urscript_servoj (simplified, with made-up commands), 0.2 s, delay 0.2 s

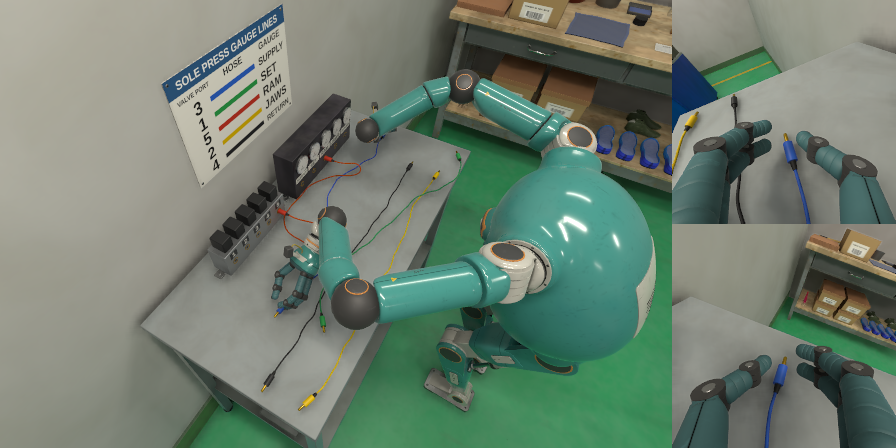R joints 128 33 -118 67 -103 99 24, 651 -249 50, 20 -82 -53, -88 -39 28, 26, tips 0 -22 146, 12 21 147, -12 21 147. L joints 104 82 -88 110 -128 114 25, 500 487 51, 7 85 -53, 93 -25 -28, 26, tips 0 22 146, 12 -21 146, -12 -21 146. Torso joints 380. Base. Camera 119 792 945, 36 -51 -78, -81 -58 1
right: servoj([2.2385, 0.5801, -2.0590, 1.1666, -1.7950, 1.7321, 0.4143])
right: rq_move(202)
right: set_thumb([0.000, -0.022, 0.146])
right: set_index([0.012, 0.021, 0.147])
right: set_middle([-0.012, 0.021, 0.147])
left: servoj([1.8094, 1.4238, -1.5437, 1.9147, -2.2337, 1.9908, 0.4423])
left: rq_move(202)
left: set_thumb([0.000, 0.022, 0.146])
left: set_index([0.012, -0.021, 0.146])
left: set_middle([-0.012, -0.021, 0.146])
set_torso([0.380])
set_base([0.000, 0.000, 0.0000])

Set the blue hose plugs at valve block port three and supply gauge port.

right: servoj([2.2032, 0.5655, -2.0644, 1.1593, -1.8068, 1.7143, 0.4399])
right: set_middle([-0.012, 0.022, 0.146])
left: servoj([1.7705, 1.4064, -1.5515, 1.9106, -2.2540, 1.9593, 0.4758])
left: rq_move(201)
left: set_index([0.012, -0.022, 0.146])
